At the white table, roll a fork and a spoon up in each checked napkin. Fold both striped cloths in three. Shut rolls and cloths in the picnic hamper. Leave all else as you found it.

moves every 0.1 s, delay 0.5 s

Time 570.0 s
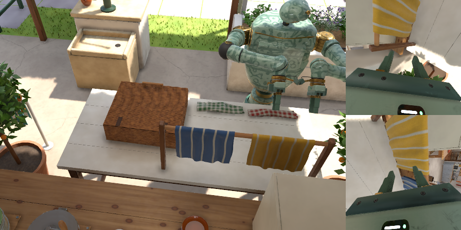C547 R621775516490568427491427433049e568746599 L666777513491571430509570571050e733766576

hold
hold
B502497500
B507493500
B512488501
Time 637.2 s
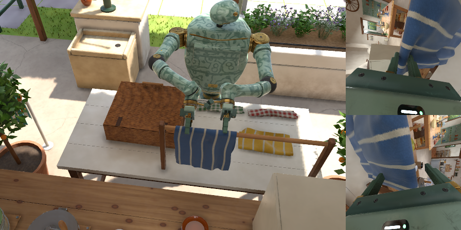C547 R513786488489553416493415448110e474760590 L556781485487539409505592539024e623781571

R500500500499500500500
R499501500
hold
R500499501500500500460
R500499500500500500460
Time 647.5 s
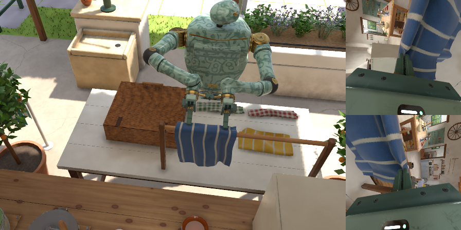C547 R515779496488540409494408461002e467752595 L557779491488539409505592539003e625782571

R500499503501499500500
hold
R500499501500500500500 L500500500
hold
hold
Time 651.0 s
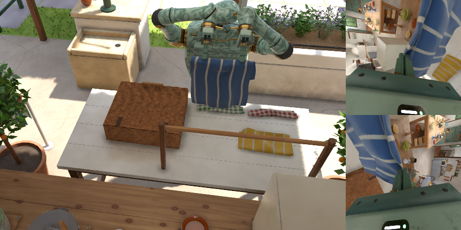C547 R531718541487562423496422438002e479709616 L573718536489561422508579560002e633731580

R502535517506501501500 L502536517505500499500e509511497
R502536518505500502500 L503536517505500499500
R502536518505500502500 L503536518504499499500
R502535518506501502500 L502536518504500499500
R502535518505501502500 L502536517505500499500
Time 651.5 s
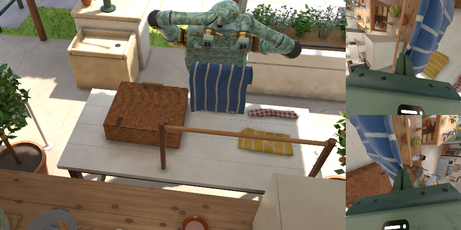C547 R533736553484569430497429430002e475711617 L575736548490567427509574567002e644731582

R502536517505501502500 L503536516506500499500e504511497
R502536516505500502500 L502536516505500499500e502515494
R502535514505500501500 L502535514504500499500
R501532512505501501500 L501532512504500500500
R501525509 L501525510504500500500
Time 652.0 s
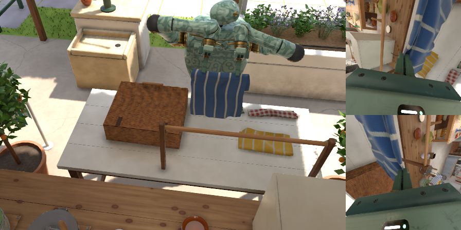C547 R534756563481575437498435424002e473715613 L576756557491573432510569572002e649736582

R501516506502500501500 L501516506
R500507504 L501507503
hold
hold
hold
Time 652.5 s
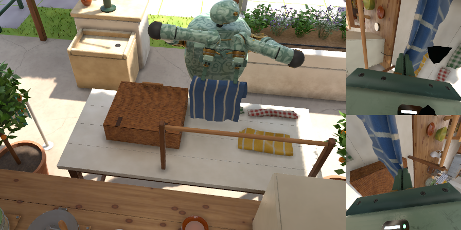C547 R535773570479579443499442419002e475721607 L577773564491578437510563577002e650743579

R500500500
hold
L500499501501500500500
hold
hold
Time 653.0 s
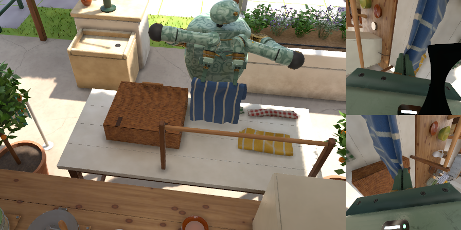C547 R535778571478580444499443418002e476722605 L577778566491579439510562578002e651745579

hold
hold
hold
hold
hold
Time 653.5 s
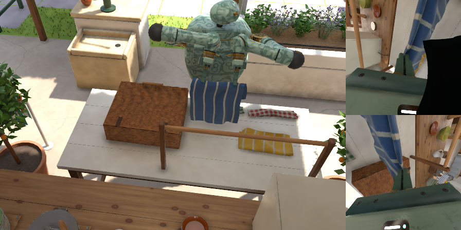C547 R535778571478580444499443418002e476722605 L577778566491579440510561579002e651745579

hold
hold
hold
R499505501501500501500 L498505501
R498511502 L497511502
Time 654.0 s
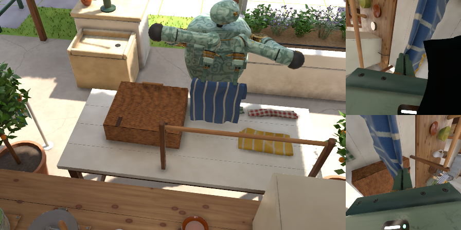C547 R535778571478580444499443418002e476722605 L577778566491579440510561579002e651745579

R496517502501500502500 L496517502
R495521501501500503500 L496521501500499499500
R495522497501500503500e502504496 L495522497e492518493
R495521493500500502500e503510493 L495522493
R497520490500500502500e502513491 L496520489
R498519488501500502500 L497519487
R498517485 L498518485
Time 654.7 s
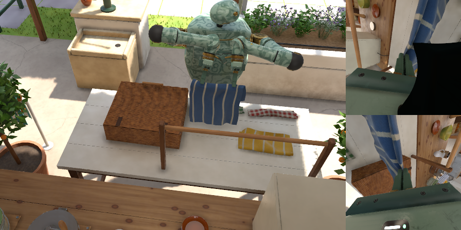C547 R535781572477580445500444417002e476724603 L576781566491579440510561579002e649747578

R498516483501500501500 L498516484
R497516483 L498515483
R498515483 L498515483
R498515483500500500500 L498515483
R498515483 L498515483
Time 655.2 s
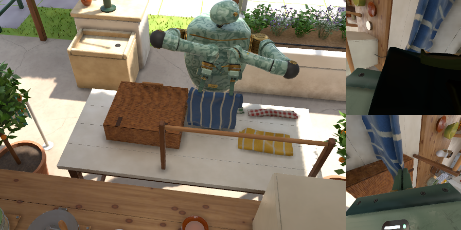C547 R532794567472580447503445416002e477730599 L574794562493579440510561579002e647759574

R498516483500500500500 L497516483
R498516484 L497516483
R498515483 L498515483
R498515483 L498515483
R498515483 L497516483
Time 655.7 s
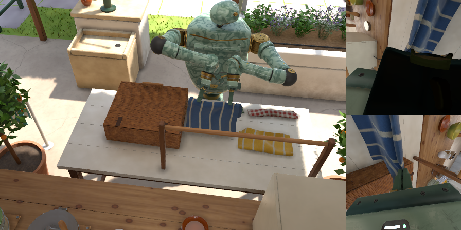C547 R531803558471580448504446416002e478736596 L573803552493580440510561579002e647771574

R498516483500500499500 L497516483
R498516483 L498515483
R498515483500500500500 L498515483
R498515483 L498515483
R498516484501500500500 L498515483
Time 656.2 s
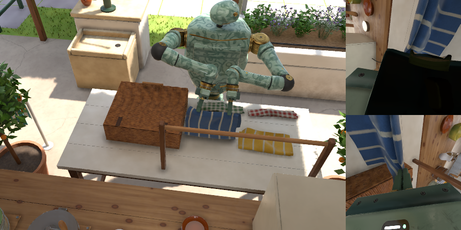C547 R529811549471580448504446416002e479743592 L571811543493580440510561579002e647781575

R498515484 L498515484
R498514485 L498514486499500501500
R499510489 L498510490
R500506494 L499506494
R500503498 L500502497
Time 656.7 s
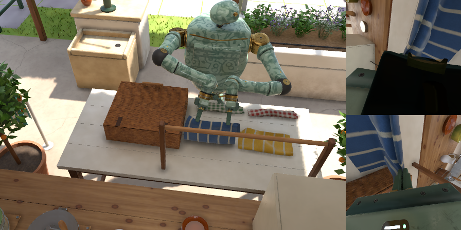C547 R528820539471580448503447415002e480751590 L570820534493579440511561579002e645789576

hold
hold
L500500501
hold
hold
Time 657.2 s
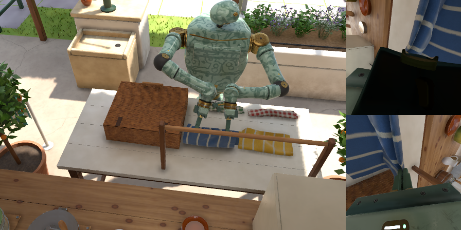C547 R527828531471581449504448415002e482757588 L569828526492579439510561578002e643792577

R500499500
hold
hold
hold
hold
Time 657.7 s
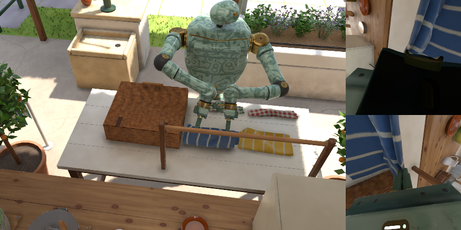C547 R527828531471581449504447415002e482757588 L569828525492579439510561578002e643793577

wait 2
R500502505501501499500 L501502505501500500500
R501504510502501499500 L501505510
R502507515503501500500e501499500 L502509515501500500500
R502510518503501500500e501499500 L502511518
R502513518503501500500 L503513519502500500500
R502515518503501500500 L502515518502500499500
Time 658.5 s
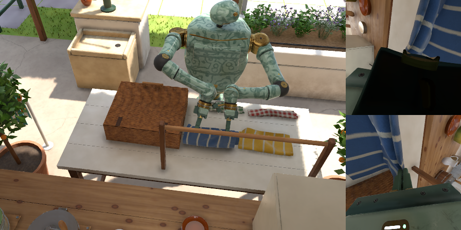C547 R527828531471581449503448415002e482757588 L569828526492579439510561578002e643793577

R502515517503501500500 L502515517502500499500
R502516517503501500500 L502515516
R502516517503501500500 L503516516502500500500
R503516517503501501500 L502516517
R502516516504500501500 L502516517502500500500
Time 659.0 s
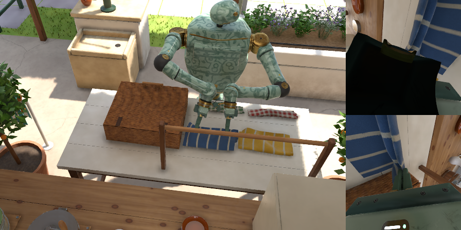C547 R528834539471584454501452412002e482758588 L570834534492581441510559580002e646795579

R502515516503501500500 L502516516
R502516517503501500500 L502516516501500499500
R502516517503501500500 L502516516502500499500
R502516516503501500500 L502516516
R502516515503500501500 L503517516501500500500
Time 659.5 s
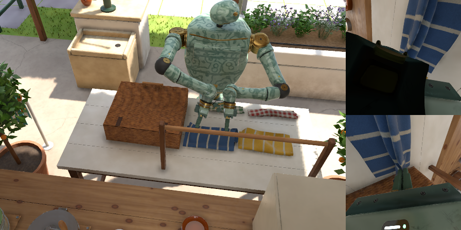C547 R529842548470586458500456410002e483763587 L571842542492582443511557581002e647800581

R502516516503501501500 L503517515501500500500
R502516516503501500500 L502516515502500500500
R502516515503501500500 L501516515
R502515513503501501500 L501515514
R501511510 L501511510501500500500
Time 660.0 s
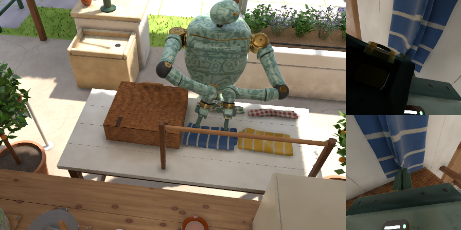C547 R530852557469588464499462408002e484769587 L572852552493584446511555583002e649805585

R501507507502500500500 L502507507
L501503503
L500501501
hold
hold
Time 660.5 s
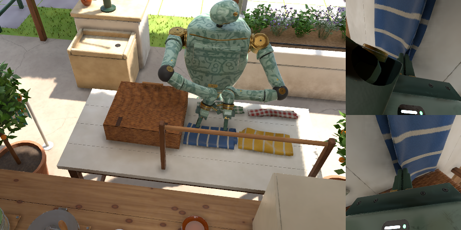C547 R532861565467589469498467406002e487775587 L573861559493585447511553584002e650810589

R500500501500500500514 L500499500500500500514
hold
hold
hold
hold
hold
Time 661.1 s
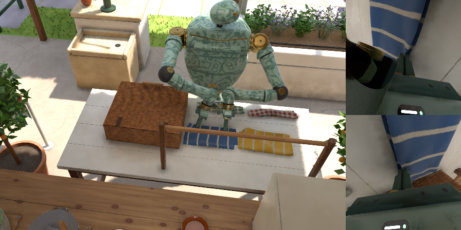C547 R532862566467590470498468405002e487776587 L574862561493585448511553584002e650811589

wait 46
R501501506 L501501506
R501501513 L502501513
R502499520501501500500 L502499520500500499500
R503495523502501500500 L503495523
R502487518 L502488518501501499500
R501480511 L501481511502501500500
R500476505 L501476505502500500500
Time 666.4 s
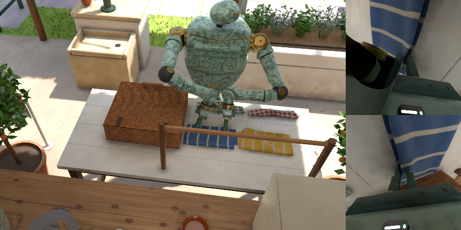C547 R532862566467590470498468405016e487777587 L574862561493585448511553584016e650812590

R500475502501500499500e497480500 L500474503
R501474500500500498500 L499474501502500499500
R500474499500500497500 L500474499503500499500
R499475498500500496500 L500474498
R500475497499500496500 L499475497502500500500
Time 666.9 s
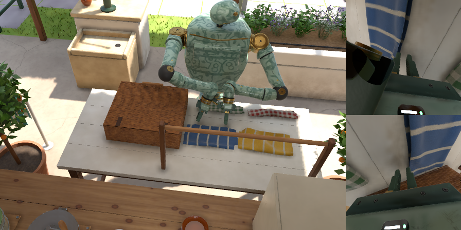C547 R533857576467590472497469405016e487774587 L575858571493586449512551585016e651813591

R500475495499500496500 L499475496502500500500
R499475494500500496500 L499475494502500499500
R498477494500500497500 L499476493502500499500
R498479493499500497500 L499479493502499500500
R499484495 L500484494e498490495
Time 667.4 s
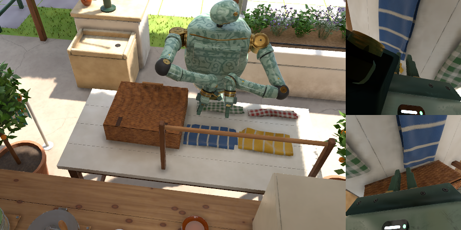C547 R533844576472592473495470405016e482764588 L575844571494588452512548587016e649806586

R499489496500500499500 L500489496501500500500
R500495498500500499500
hold
hold
hold
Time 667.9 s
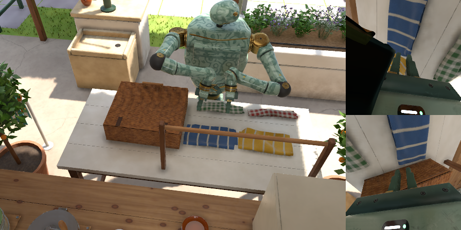C547 R533831573478593471493469405016e475757590 L574831567494589456512545589016e648795580

R500498501 L500498501
R500495501e500497501 L500494501e501485498
R500490500e499494502 L499489501e502474498
R500485500e499490504 L500485500e503469500
R500480501e499486504 L500481501e503467501
R500476501499500500500e499482505 L500476501e502464501
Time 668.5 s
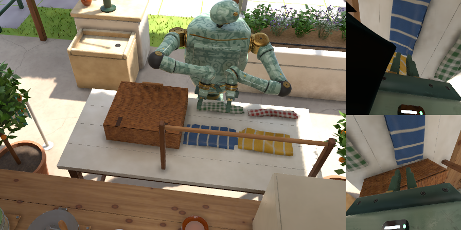C547 R532828572479594471493469405016e474756591 L574828566494590456512544589016e648794579

R500474501e499480505 L500473501e502463501
R500476501e500481504 L500476500e502468502
R500479500e500483504 L500479500e501473503
R501479500e500482504 L500479501e501473503
R501478500e500481504 L500478501e501472503
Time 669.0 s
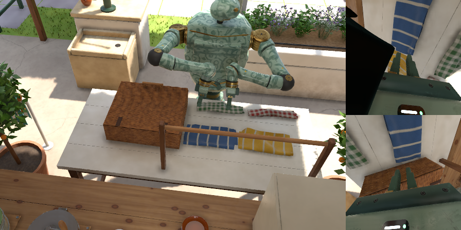C547 R532821572479594471493469405016e474751592 L574821566495590456512544589016e648781578

R500478501e500481504 L500478500e501473503
R500481501e500482503 L500480500e501475503
R500480500e500482503 L500480501e501475503
R500478500e500480503 L500478500e501474503
R500478500e500479503 L500478500e501474502
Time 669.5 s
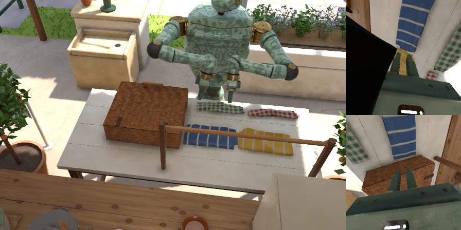C547 R532810572479593471493469405016e473740595 L574810566495590456512544589016e649763579

R500480501e500482503 L500480501e500476502
R500480501e500483502 L500480501e500476502
R500479500e500481502 L500479500e500475502
R500480500e500481502 L500479500e500475502
R500479500e500481502 L500478501e500475502
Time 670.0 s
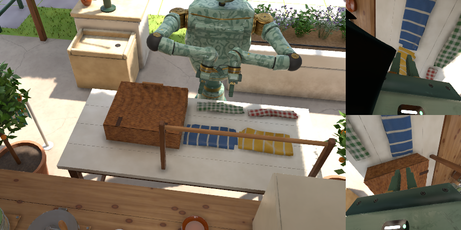C547 R533797572479593471493469405016e473730597 L574797566494590456512544589016e649748581

R500477500e499480502 L500477501e500473501
R500479500e499482502 L500480500e500475501
R500481500e500483501 L500481500e500477501
R500482500e500484501 L500481500e500477501
R500482501e500484501 L500482501e500477501
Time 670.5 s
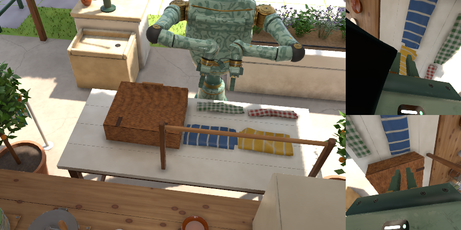C547 R532787572479593471493469405016e473719598 L574787566495590456512544589016e650735582

R500483501e500485501 L500484501e500478501
R500488501e500489501 L500488501e500482501
R500493500e499495500 L500493500e499487500
Le499494500
L500499500
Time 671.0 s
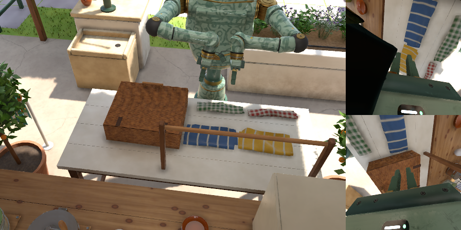C547 R532774571479593471493469405016e473710599 L574774566495590456512544589016e650721583

Re499501500 Le500499500
hold
R500499501
B500499502
B500493512
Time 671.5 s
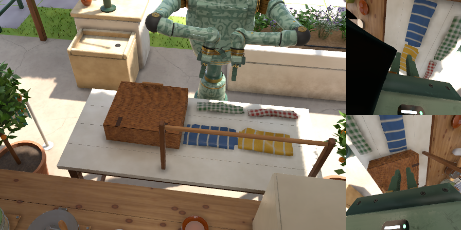C547 R532769572479593471493469405016e473705599 L574769566495590456512544589016e649713583

B499485528
B499477544
B499471556
B500466563
B500464568
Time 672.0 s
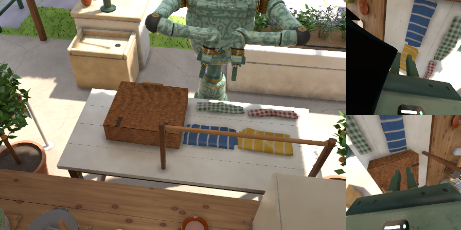C547 R532769572479593471493469405016e473705599 L574769566495590456512544589016e649713583

R500500499501500500500 B500464568
B500467563
B500471554
B499478542
B499486527
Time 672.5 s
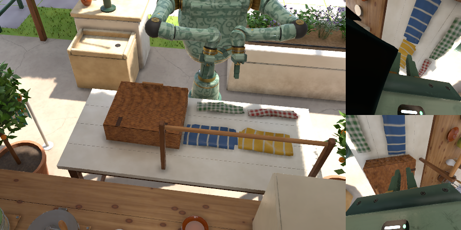C547 R537769569485593468509469405016e473705586 L579769571502590456497544590016e650713600

R501499501 B500494511
hold
hold
hold
hold
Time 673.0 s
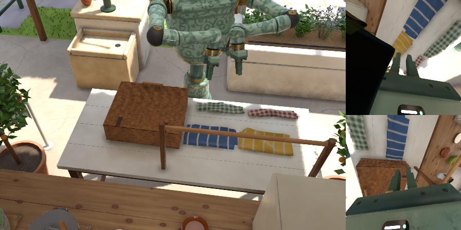C547 R542769567492594466530470410016e477705570 L583769578512590458477544587016e646713623

hold
hold
hold
R492504505502501500524
R481510511505503499500
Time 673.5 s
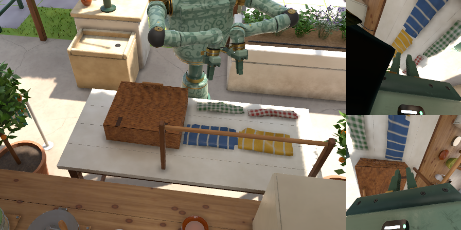C547 R544769567492594466532470410016e478705568 L584769579513590458475544586016e646713624

R471515516507505499500
R464518519509506499500
R462520521510506499500
R463520522511506498500
R464519521510506498500
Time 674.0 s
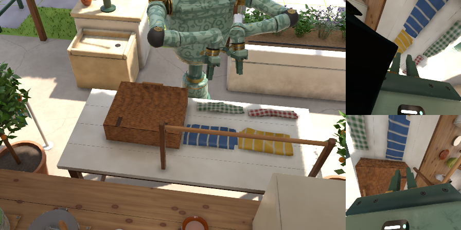C547 R542770568492594467531471410024e476706568 L584769579513590458475544586016e646713624

R463519521510506499500
R463519521510506499500
R464519521510506499500
R464519521510506499500
R464519521510506499500
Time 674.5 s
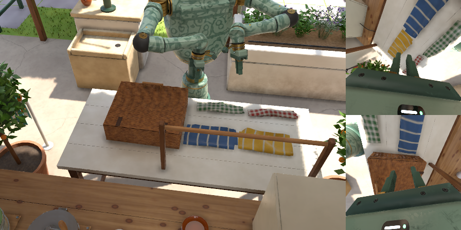C547 R526779576492598482522484404040e457715571 L584769579513590458475544586016e646713624

R464519521510506499500
R464518521510506499500
R464518521510506498500
R465519520510506498500
R465519520510506499500
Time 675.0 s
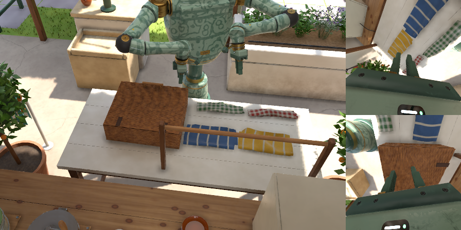C547 R503791589495600503509504400040e435723581 L584769579513590458475544586016e646713624

R465518520510506499500
R466517519510506499500
R468516518509506499500
R476512513506504499500
R485508508504503499500
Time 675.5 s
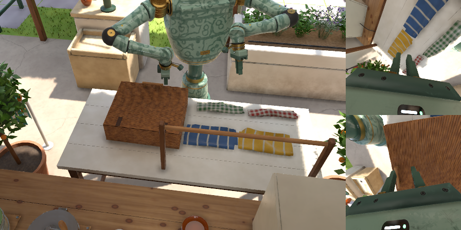C547 R483802601499597523498523403040e416723599 L584769579513590458475544586016e646713624

R493503504
hold
hold
hold
hold
